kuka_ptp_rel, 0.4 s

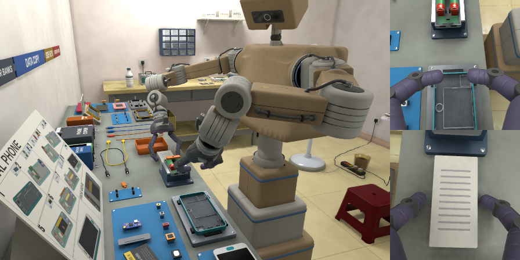R joints 77 25 -83 85 -60 6 146, 427 -52 20, 0 57 -82, 100 1 0, 68, tips 0 -44 146, 0 40 146. L joints 83 57 -76 91 -72 30 129, 412 253 110, 0 -67 -74, -100 0 0, 26, tips 0 22 130, 0 -21 131. Torso joints 478. Base. Camera 630 909 460, -30 -90 -32, -95 31 0

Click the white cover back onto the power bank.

R: PTP_REL {A1 -0.13, A2 0.06, A3 -0.01, A4 0.03, A5 0.07, A6 -0.07, A7 -0.09}
R: GRIP(53.3)
R: SET_thumb({thumb_x 0.0, thumb_y 6.6, thumb_z 0.0})
R: SET_index({index_x 0.0, index_y -6.5, index_z 0.0})
L: GRIP(26.3)
